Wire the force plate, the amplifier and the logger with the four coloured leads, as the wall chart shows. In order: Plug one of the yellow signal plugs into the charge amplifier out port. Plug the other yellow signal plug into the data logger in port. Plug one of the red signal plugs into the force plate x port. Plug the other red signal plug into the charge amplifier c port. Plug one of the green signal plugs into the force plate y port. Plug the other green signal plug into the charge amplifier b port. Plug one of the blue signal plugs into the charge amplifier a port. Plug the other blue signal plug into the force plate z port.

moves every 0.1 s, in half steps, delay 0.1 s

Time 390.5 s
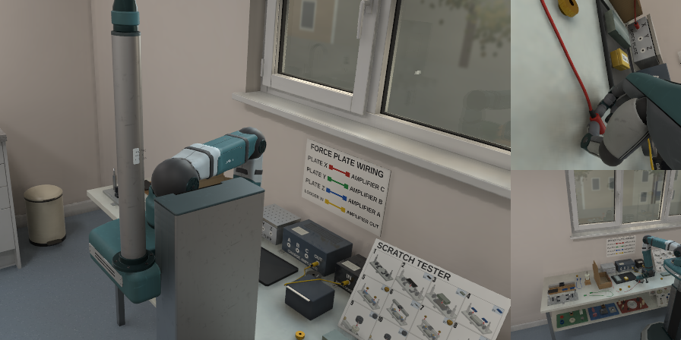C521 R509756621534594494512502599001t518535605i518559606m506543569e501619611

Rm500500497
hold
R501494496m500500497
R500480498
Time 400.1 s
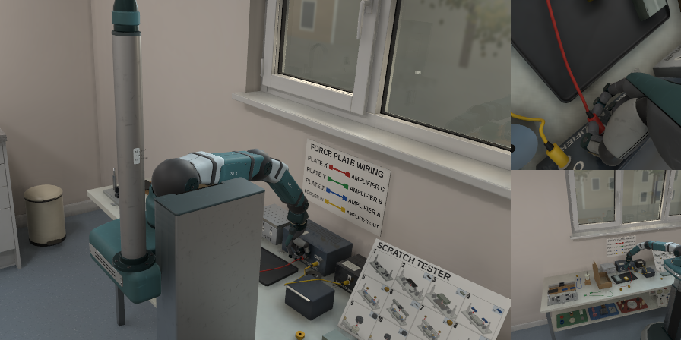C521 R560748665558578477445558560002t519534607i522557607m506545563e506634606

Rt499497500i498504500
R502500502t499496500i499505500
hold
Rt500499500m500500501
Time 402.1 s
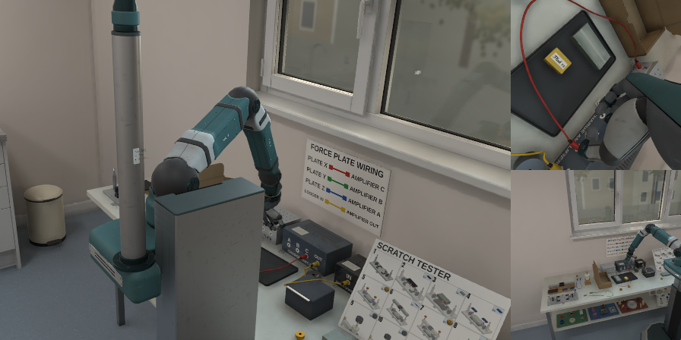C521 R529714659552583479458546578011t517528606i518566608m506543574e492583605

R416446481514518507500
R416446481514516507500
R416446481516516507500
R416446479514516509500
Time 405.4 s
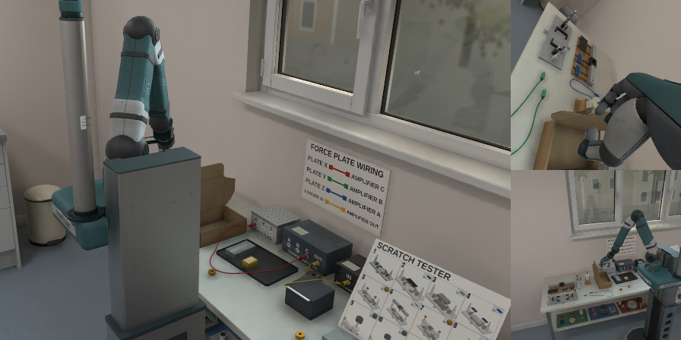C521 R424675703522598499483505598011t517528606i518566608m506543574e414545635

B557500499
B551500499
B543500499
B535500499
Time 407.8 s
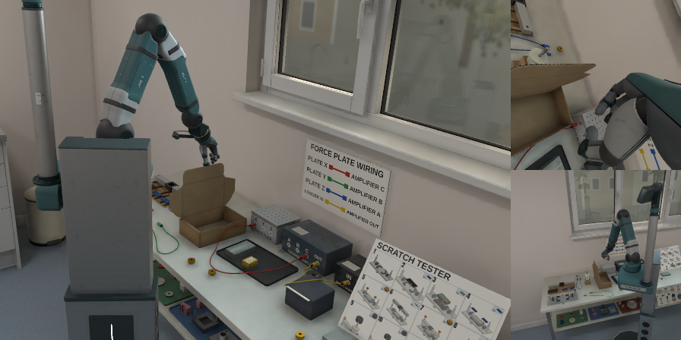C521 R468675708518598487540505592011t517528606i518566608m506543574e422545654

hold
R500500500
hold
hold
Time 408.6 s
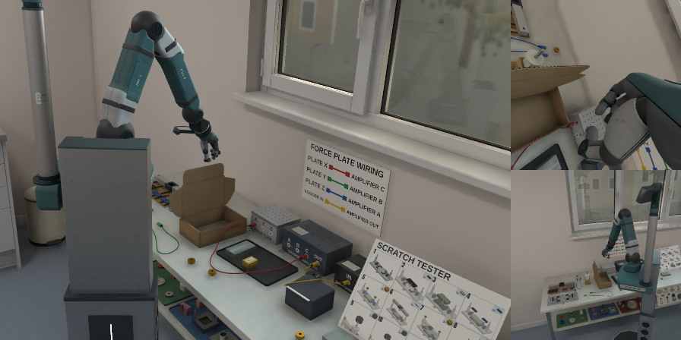C521 R468667708518598487540505592011t517528606i518566608m506543574e417542648

R500404500
R500398500
R500396500
R498396500
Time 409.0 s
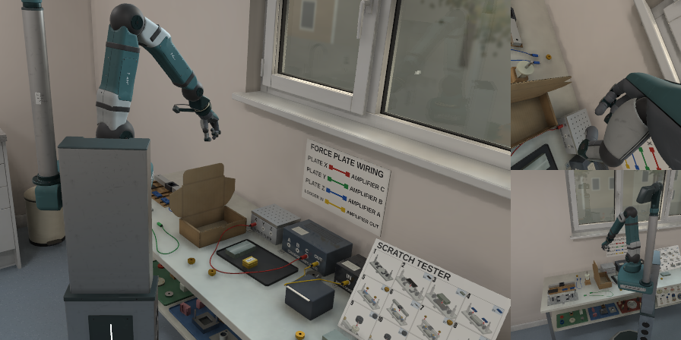C521 R468645708518598487540505592011t517528606i518566608m506543574e405537634

R493396506502502502500
R486400511505504503500
R470412523508506509500
R450430535513510514500
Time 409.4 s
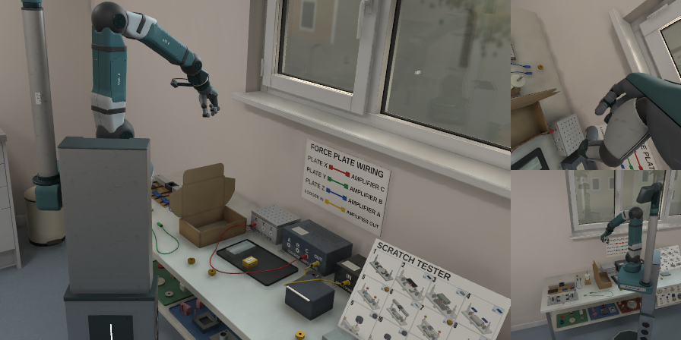C521 R464623711515598491542502591011t517528606i518566608m506543574e397537624

R432460545518514519500
R419488550521516522500
R411500552523516524500
R406502549522514526500
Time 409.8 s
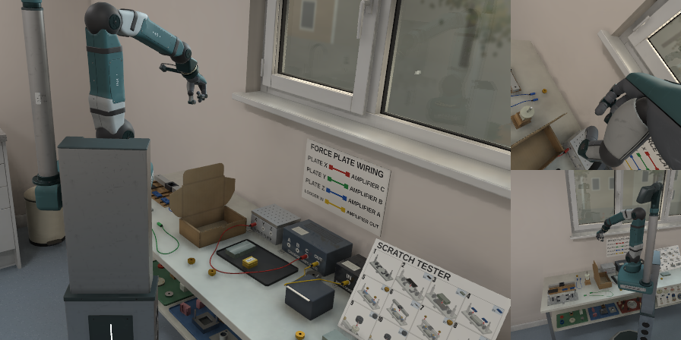C521 R447618721499600505552496585011t517528606i518566608m506543574e395537619

R401502542520514526500
R400502538516514529500
R396502532513514532500
R398506528507514533500
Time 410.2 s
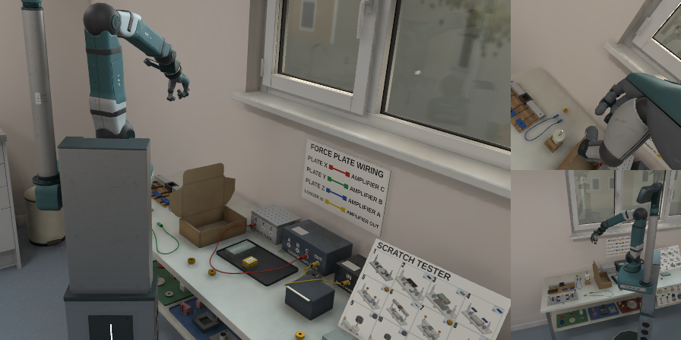C521 R426617729480596518562499579011t517528606i518566608m506543574e395537617

R403524523503512532500
R412546519500510529500
R434574514500508520500
R459596509501504512500
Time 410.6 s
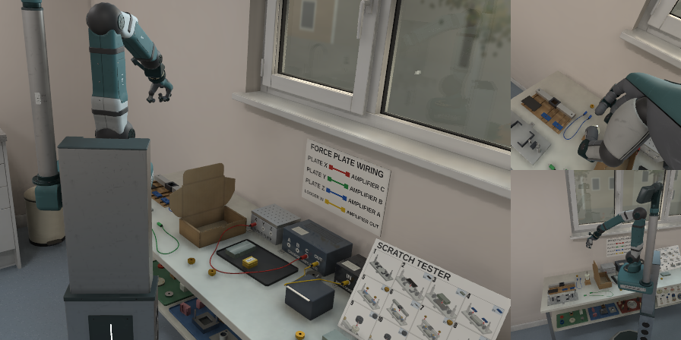C521 R408627733463590521567511573011t517528606i518566608m506543574e397537621

R476606503503502505500
R488608501505500503500
R496606499504500501500
R498606498504500499500
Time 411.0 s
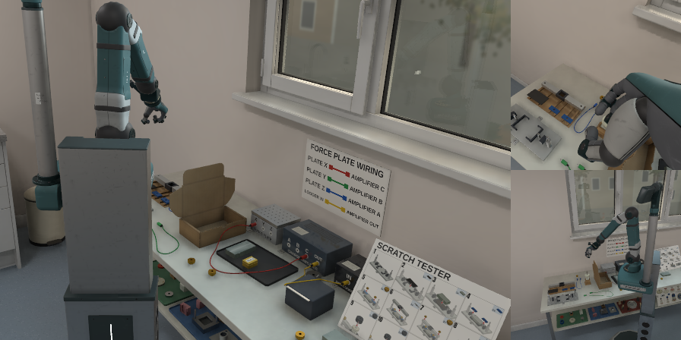C521 R405650734460589523567511573011t517528606i518566608m506543574e400538638

R500606500504500499500
R502604500504500499500
R502606498504500499500
R502604500504500499500
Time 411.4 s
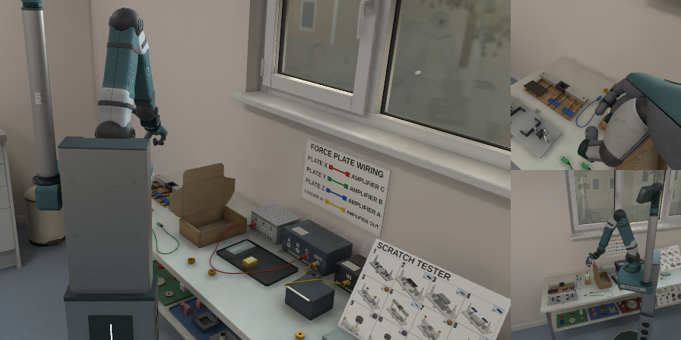C521 R405673734461588525567509574011t517528606i518566608m506543574e403545662

R502604500504502499500
R502604498504502501500
R502604498506500499500
R502604500
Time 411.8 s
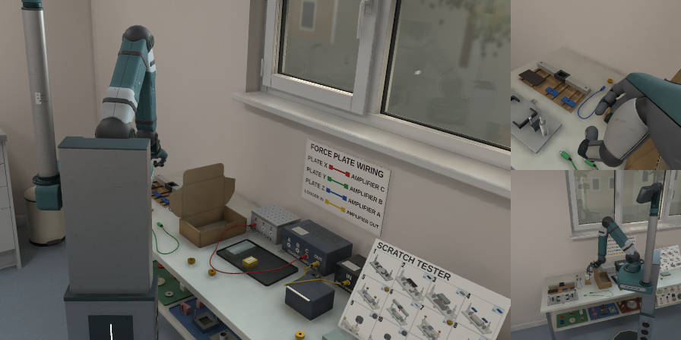C521 R405696734461588528567506574011t517528606i518566608m506543574e407562686

R502604500504500499500
R502604500
R502602498504500499500
R502600498
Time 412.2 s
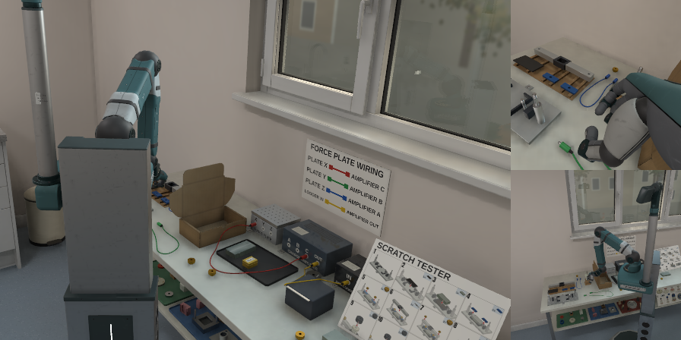C521 R405719734461587530567504574011t517528606i518566608m506543574e409586703

R502590500504502501500
R502580500
R502568498502500500500
R502556498
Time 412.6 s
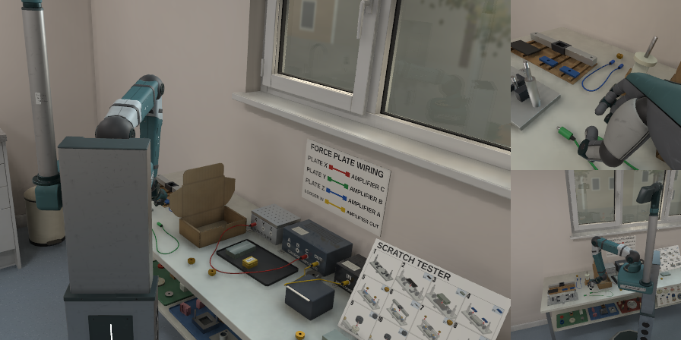C521 R405738734461586532568503574011t517528606i518566608m506543574e410606709

R502542500
R502530500
R502516500
hold
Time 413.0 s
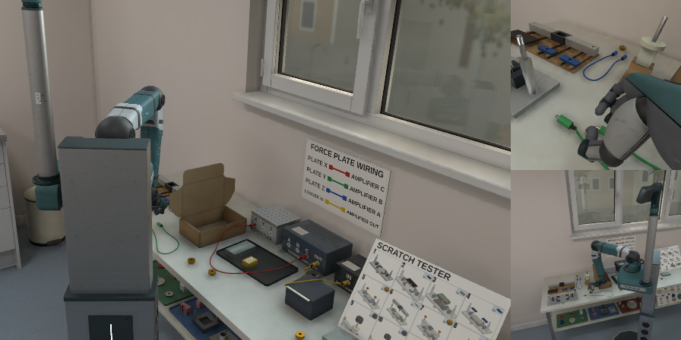C521 R405745734461586532568503574011t517528606i518566608m506543574e410613710

hold
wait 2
R488508513500496500500
R475516526500492500500
R470522531500492500500
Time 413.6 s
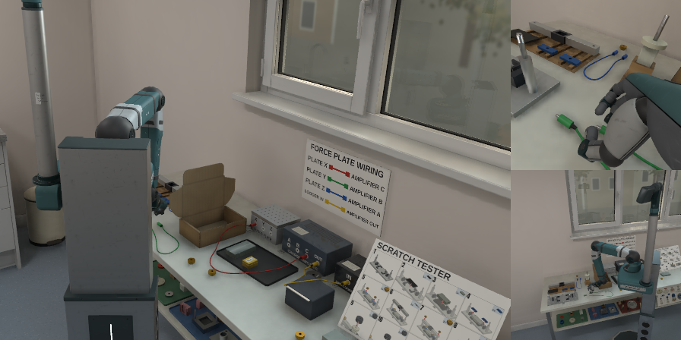C521 R403746736461587531566503575011t517528606i518566608m506543574e408615710

R470522533500492500500
R475524526500492500500
R483528516
R492528510500498500500
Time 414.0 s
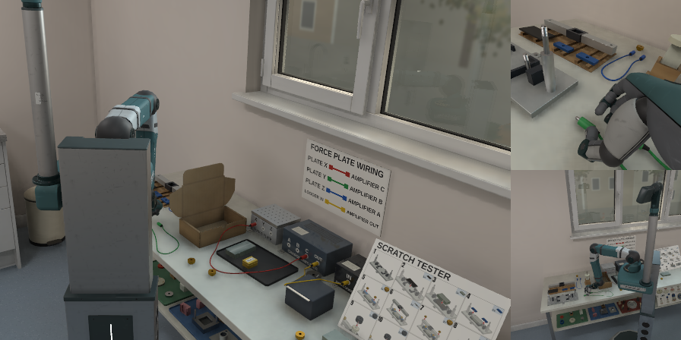C521 R397752741459587529562503579011t517528606i518566608m506543574e404620711

R497526503
R500520500
R500514500
R500508500
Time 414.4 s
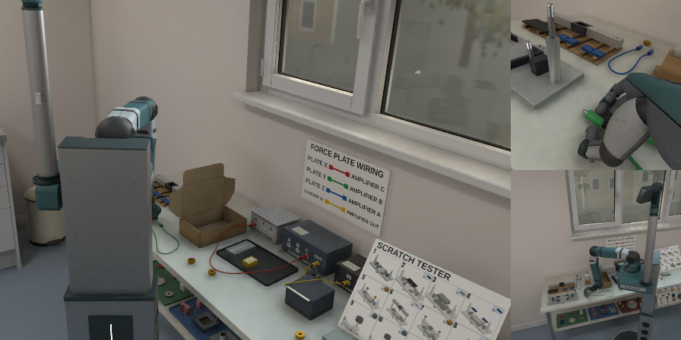C521 R396757742459587529561503579011t517528606i518565607m506543574e403624711

hold
Rm500501501
Rt500500501
Rt501505500i500496501
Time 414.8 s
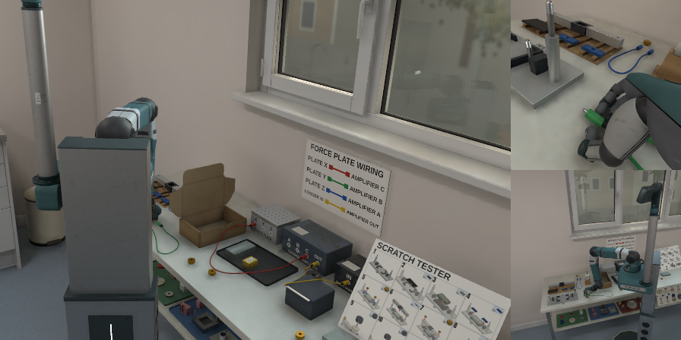C521 R396757742459587529561502579011t517528606i518565607m506544574e403624711

Rt500505500
Ri500496501
Rt500502500i500496501
Ri500496501
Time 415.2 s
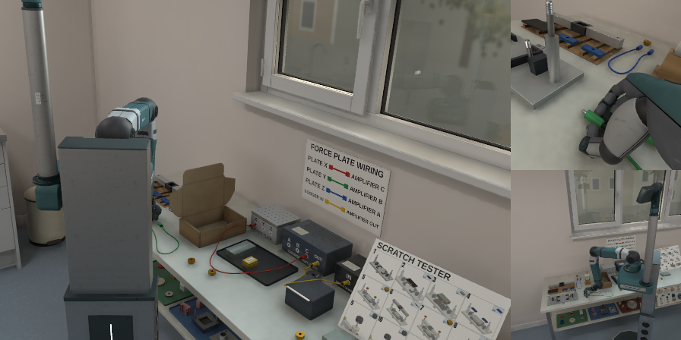C521 R397757743459587529561502579005t518533606i518561607m507544575e403624711

Rt500498500i499500500
Rt500502498i500498498m500500498
Rt501506497i501495498m500500497
R500504498t500507497i501494498m500500497
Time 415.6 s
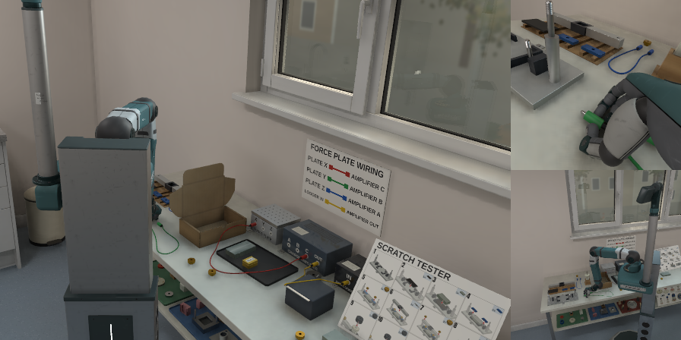C521 R396757743459587529561502579004t518533605i518559606m507544573e403624711

Rt500507497i501493498m500500497
Rt501507498m500500497
Rm500500497
Ri501493498m500500497
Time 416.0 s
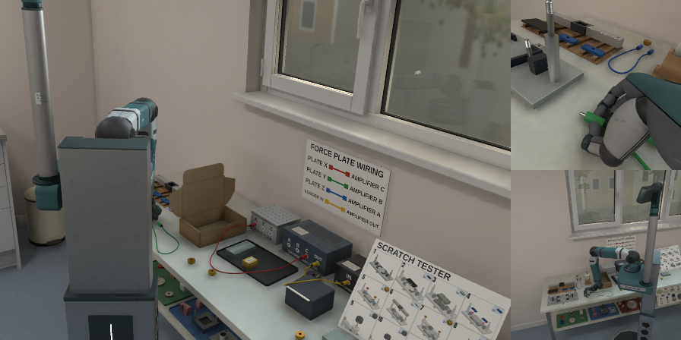C521 R397757743459587529561502579002t517534605i518558606m507544570e403624711

R500502498t501507497m500500497
R500492498
R498478498m500500497
R498460500t501506498i501494497m500500497
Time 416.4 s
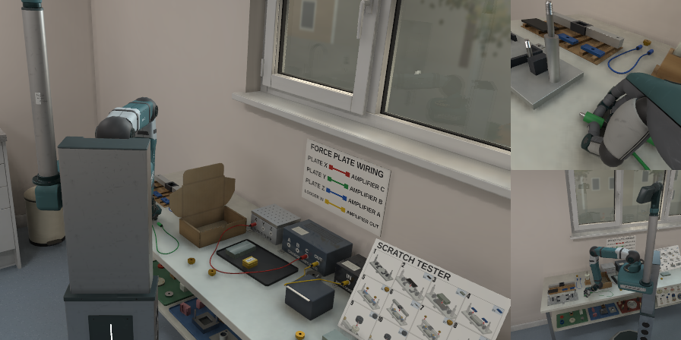C521 R397756742459587529561503579002t517535605i518558607m507544566e403622711

R500448500t501503499i501496498m500500497
R502434500500502502500t501502499i501497498m500501498
R504424499498504502500
R506412499499504504500t501503499
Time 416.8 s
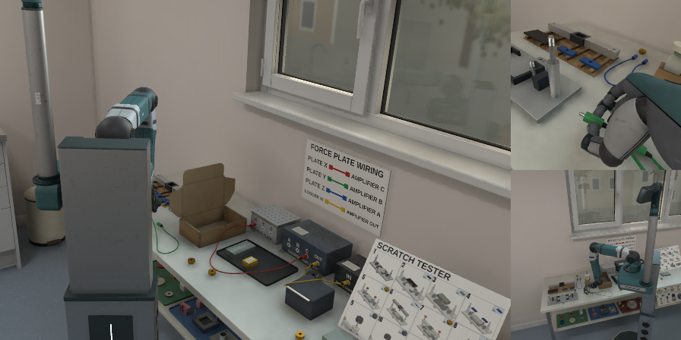C521 R397743742459586529562503578002t518534606i519559608m507545563e404608710

R506402499499506504500t501504499i501495498
R508398498497508507500t501505498
R508396498497510507500t501506497i501494497
R510396498497510507500t501507497i501493497
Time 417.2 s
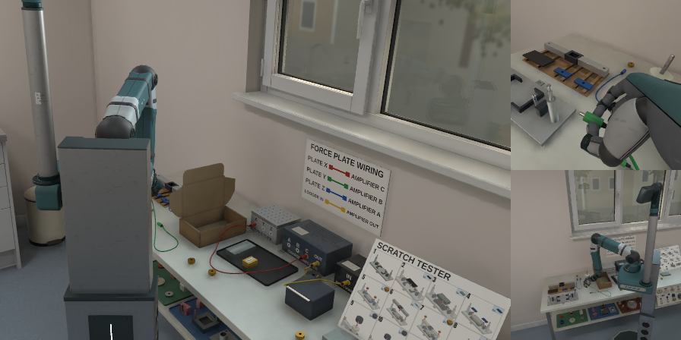C521 R399721742457585530566507575003t518534606i519558608m507545563e405585702

R510396498497510507500t501508497i501493496
R510396498497510507500
R510396498497510507500t501508497i501492496
R510396500499510506500
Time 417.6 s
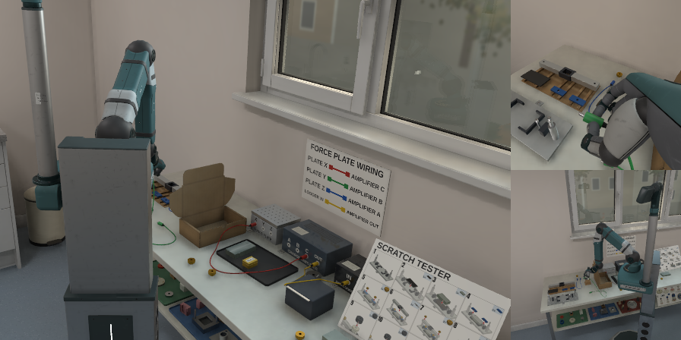C521 R401698741455583532571512569002t518535606i519558608m507545563e405563687

R510396500499508506500
R508396498497508507500
R508396498497508507500
R508396498499506504500
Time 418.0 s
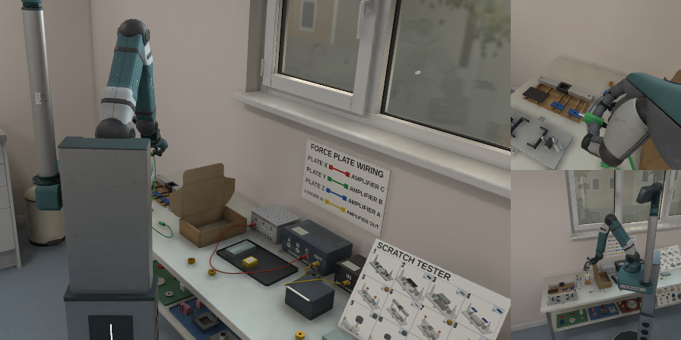C521 R403674741453581535575516564002t517535606i519558608m507545563e403546665

R508396498499506504500
R508394500499506504500
R506396501498504502500
R504402499
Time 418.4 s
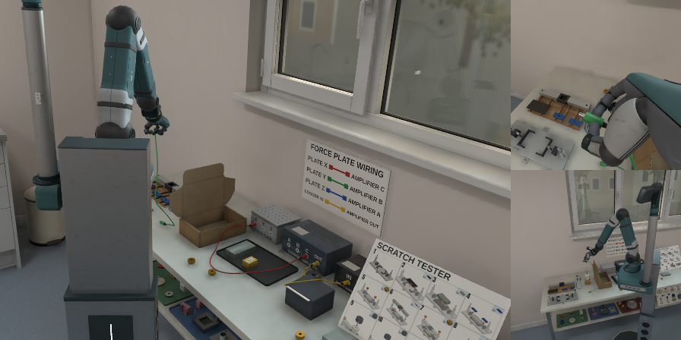C521 R405651741453580537578518560002t517535606i519558608m507545563e401538642

R502410500498502500500
R502428500
R500448500500500500500t502505498i500494497
R498472502t502503499i500496498
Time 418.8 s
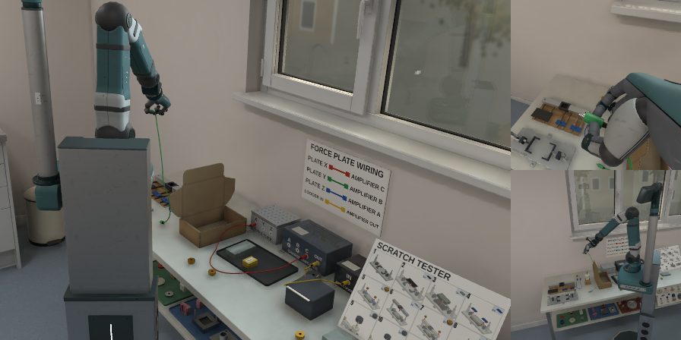C521 R406633741453580537579519559002t517535606i519558608m507545563e399537629

hold
R500500502m500500501
hold
hold
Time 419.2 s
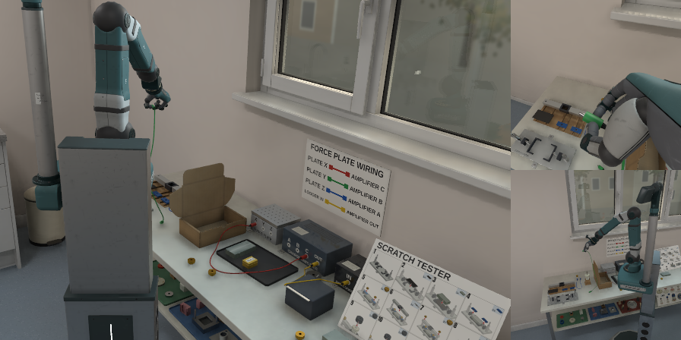C521 R406631741453580537578519559003t518534607i518558608m507545563e399537629

hold
hold
hold
hold
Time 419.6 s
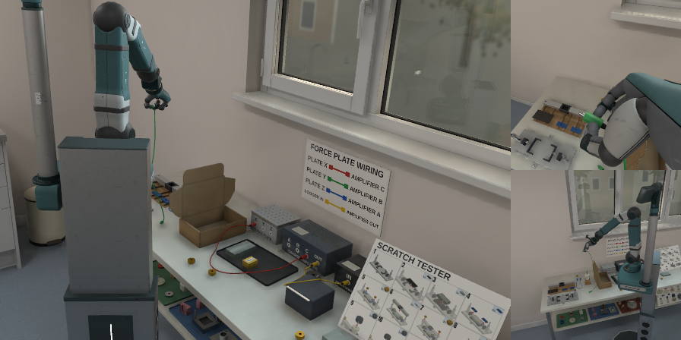C521 R406631741453580537578519559003t518534607i518558608m507545563e399537629

hold
hold
hold
hold
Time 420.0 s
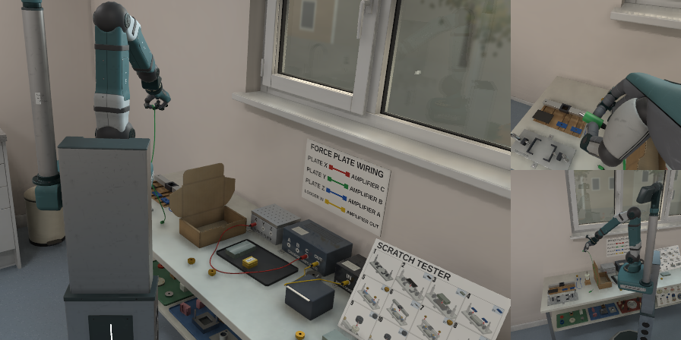C521 R406631741453580537578519559003t518534607i518558608m507545563e399537629

hold
hold
hold
R500488500
